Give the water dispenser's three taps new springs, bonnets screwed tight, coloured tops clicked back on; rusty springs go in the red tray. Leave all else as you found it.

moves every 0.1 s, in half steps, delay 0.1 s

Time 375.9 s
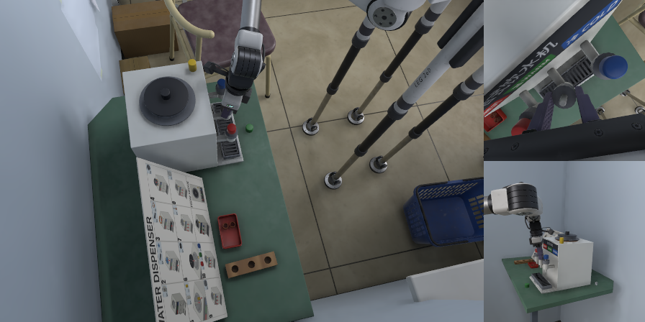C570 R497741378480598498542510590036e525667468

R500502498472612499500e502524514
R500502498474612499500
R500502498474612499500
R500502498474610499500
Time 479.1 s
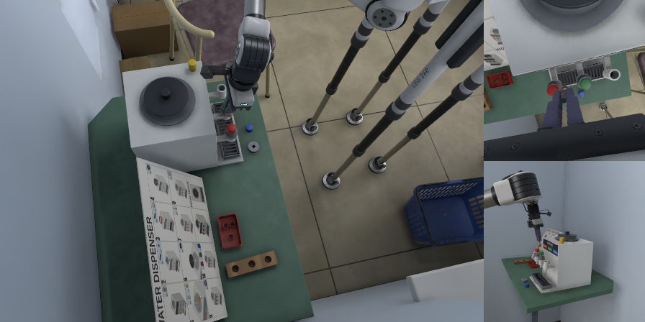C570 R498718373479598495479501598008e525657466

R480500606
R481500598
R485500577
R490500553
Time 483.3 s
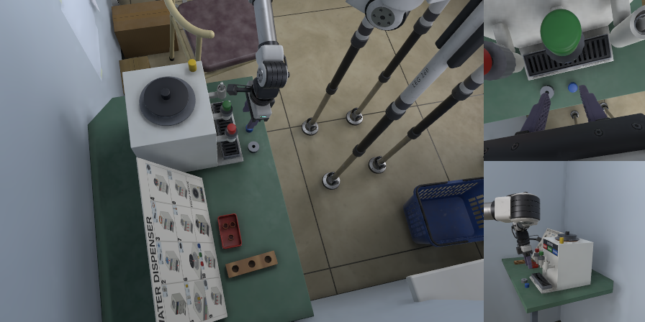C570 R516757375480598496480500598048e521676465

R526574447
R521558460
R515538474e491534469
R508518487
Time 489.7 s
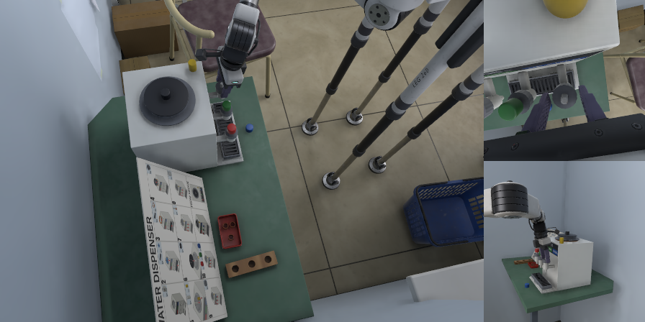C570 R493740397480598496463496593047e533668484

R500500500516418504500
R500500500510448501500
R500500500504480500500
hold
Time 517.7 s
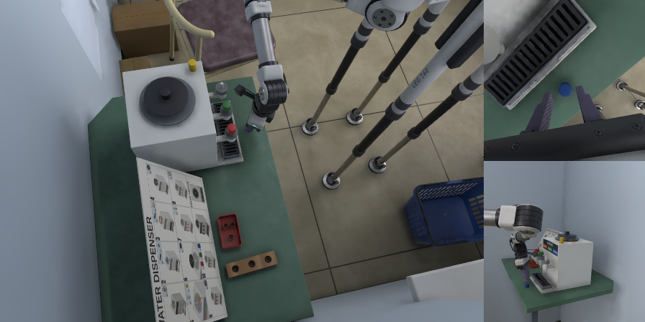C570 R517771382480598507531500595039e520682464

R498502500
R500516500
R500532500
R500540500
R502540500
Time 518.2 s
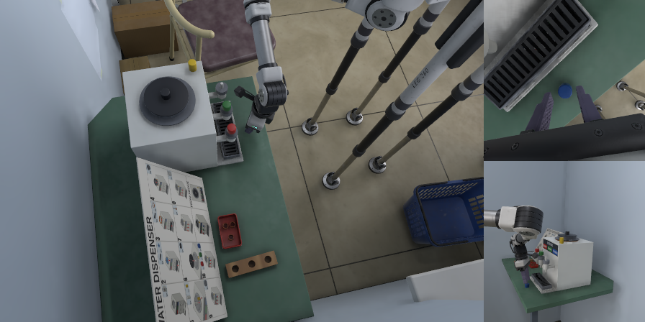C570 R517775382480598507531500595039e520685463

R502526500
R500512500
hold
hold
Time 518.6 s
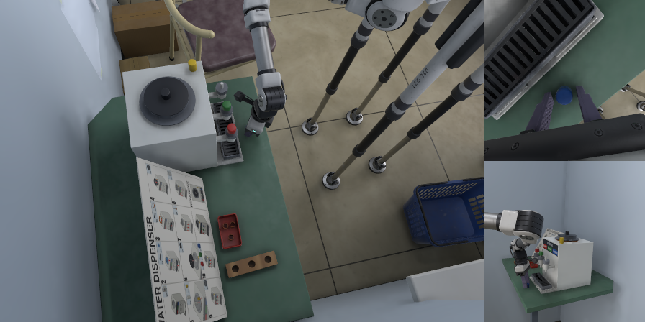C570 R517780382480598507531500595039e520687462

R500500500500500500475
hold
hold
hold
hold
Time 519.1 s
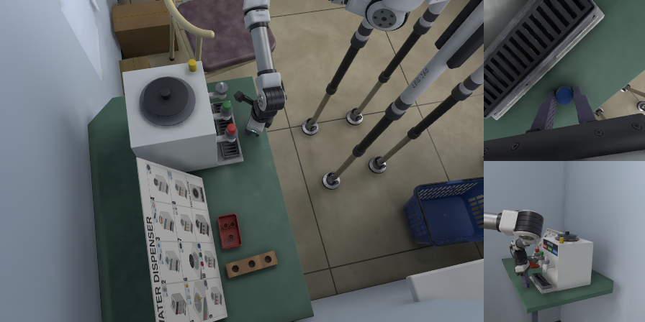C570 R517780382480598507531500595025e520687462

hold
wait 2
R500482500
R500460502
R495434506
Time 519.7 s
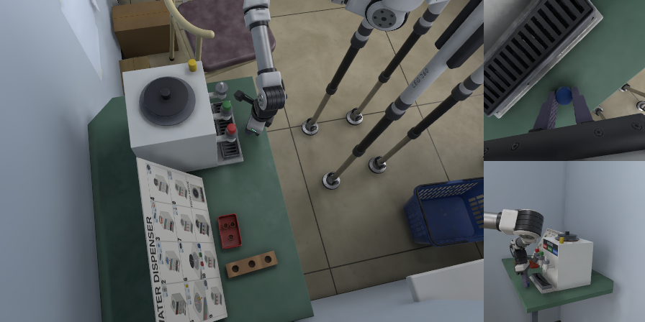C570 R517776383480598506531500595024e520685463

R493418511500498500500e511452525
R488412517500488498500e518446536
R485414522500476498500e525440543
R481412526500472500500e531436544
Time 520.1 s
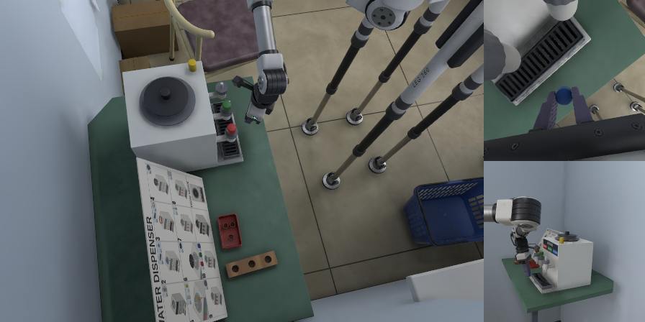C570 R515758386480598505523500597024e523673470

R481408528500474500500e537438548
R478406530500474500500e541444547
R476410530500474500500e541452543
R469422527502472500500e536464538
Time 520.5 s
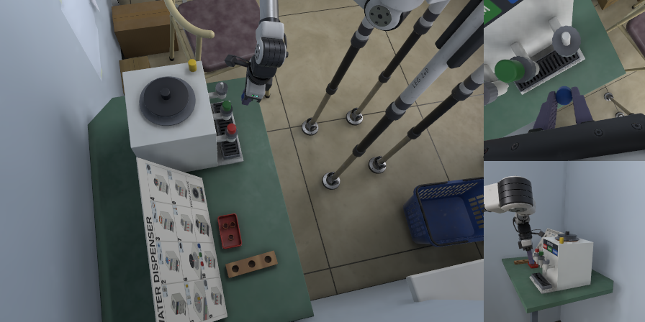C570 R511741391479598501506500600024e530664478

R459436523502472500500
R443454520500476498500
R432466514500480498500
R439482509500484500500
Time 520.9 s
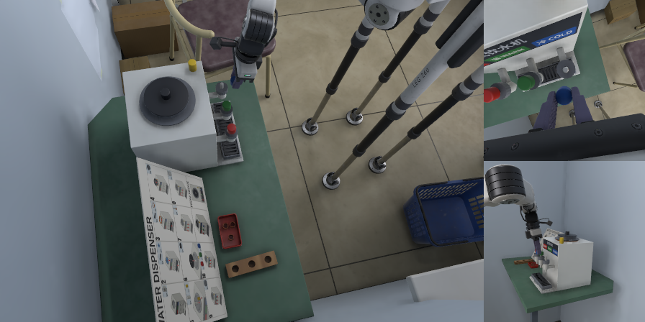C570 R499728396480598497485500599024e536658485

R455494505500488502500
R478498501
R492500499500498500500
R500500500
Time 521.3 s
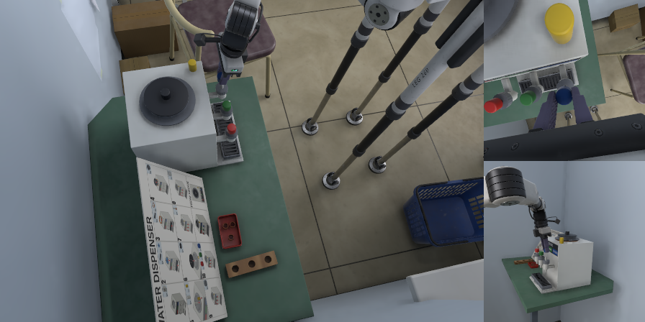C570 R493727397480598496480500598024e536659484

hold
R500502500
R500510500
R500520500
R502526500
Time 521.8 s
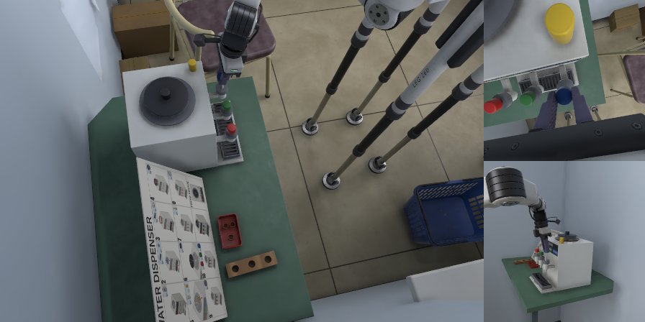C570 R493728397480598496480500598024e535660484

R502528500
R500526500
R500526500
R500522500
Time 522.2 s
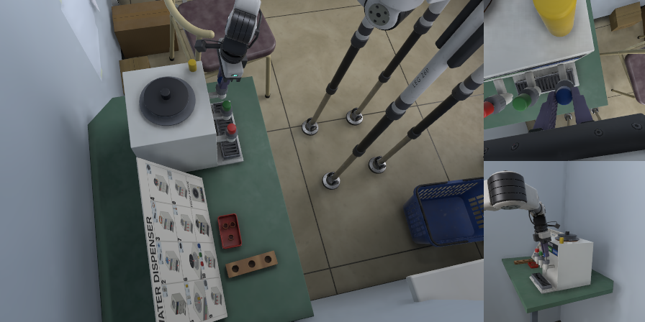C570 R493734397480598496480500598024e535663484

R500518500
R500518500500500500500
R500522500
R500522500
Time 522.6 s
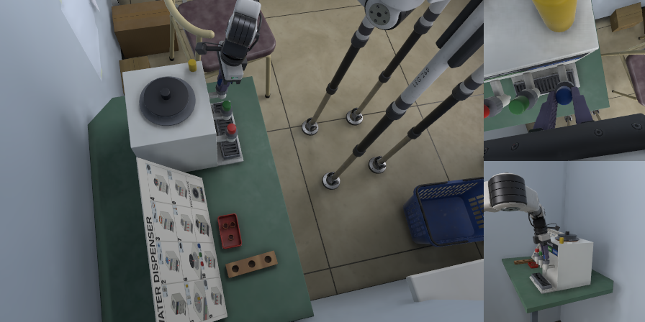C570 R494735397479598496480500598024e534663484

R500524500
hold
R500522500
R500514500
R500506500
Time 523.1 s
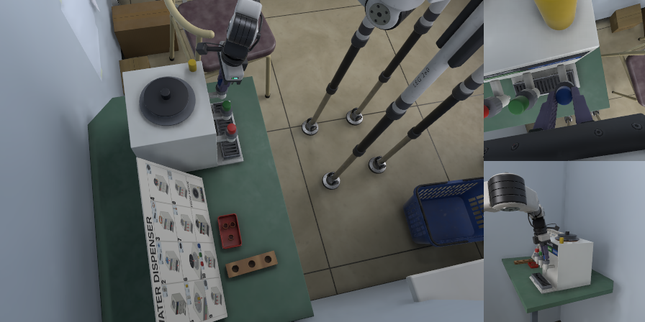C570 R494735397478598496479500598024e534663484

R500498500
R500492500
R500492500
hold
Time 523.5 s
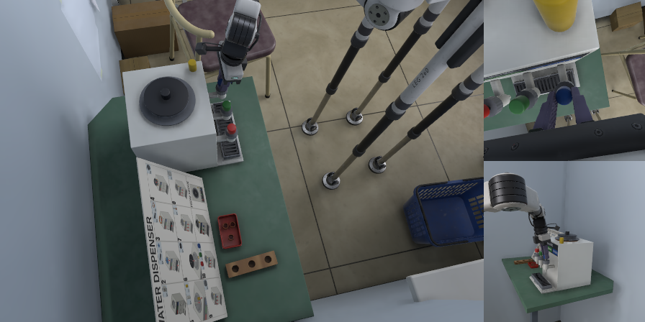C570 R493735397480598496480500598024e535663484

R500496500
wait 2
R500500500
R500504500500500500515
R500506502
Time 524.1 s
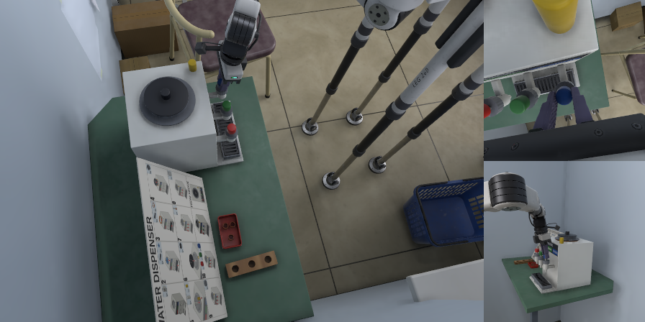C570 R493735397480598496480500598024e535663484

hold
hold
hold
hold
R500482500
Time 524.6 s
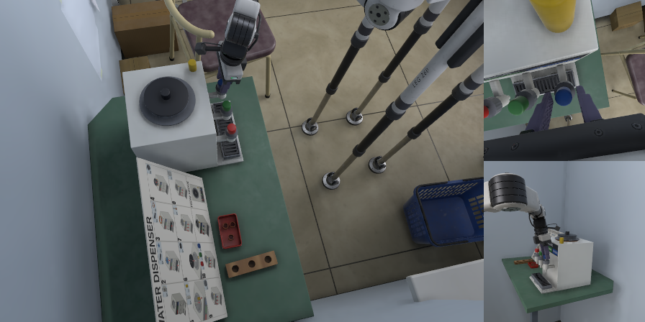C570 R493735397480598496480500598039e534663484

R506462501
R524450505
R543446509500500500526
R561446513
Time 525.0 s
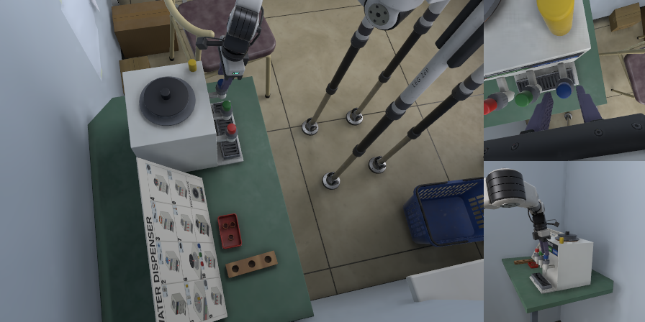C570 R495729397480598496480500598039e536660485

R567448514
R557460511500500500500
R539474509
R520488504
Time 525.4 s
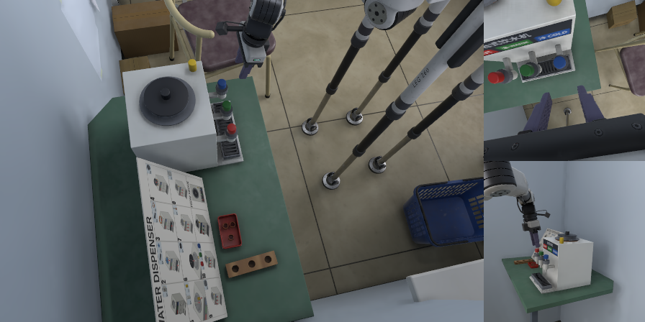C570 R508718400479598496480500598050e543653490

hold
hold
hold
hold
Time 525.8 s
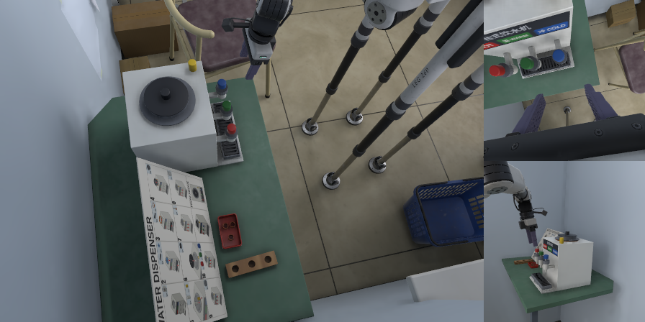C570 R511717400480598496480500598065e545652491

hold
hold
hold
hold
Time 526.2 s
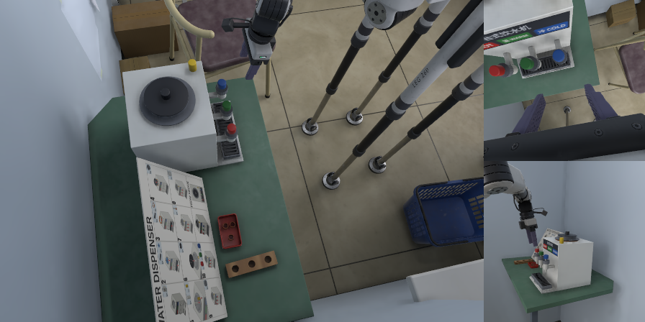C570 R511717400480598496480500598065e545652491

hold
hold
hold
hold
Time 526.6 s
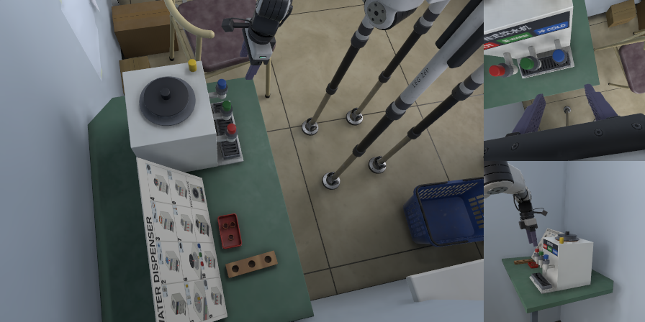C570 R511717400480598496480500598065e545652491

done
